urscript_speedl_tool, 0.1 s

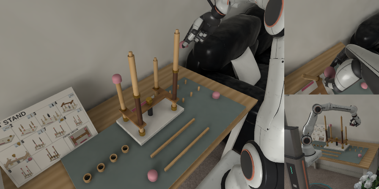R 183 400 852, -64 74 -21, 11 35 93, 21, tips 21 36 176, 22 94 178, 9 64 89, -15 61 79, -31 60 72. Base. Camera 781, -6 65 76, 100 9 0

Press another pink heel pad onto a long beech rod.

speedl(in_tool([0.167, -0.035, 0.153, 0.07, 0.09, -0.69]), a=5)
rq_move(244)
set_thumb([0.000, 0.000, 0.000])
set_index([0.000, 0.000, 0.000])
set_middle([0.000, 0.000, 0.000])
set_ring([0.000, 0.000, 0.000])
set_little([0.000, 0.000, 0.000])
set_base([0.000, 0.000, 0.00])
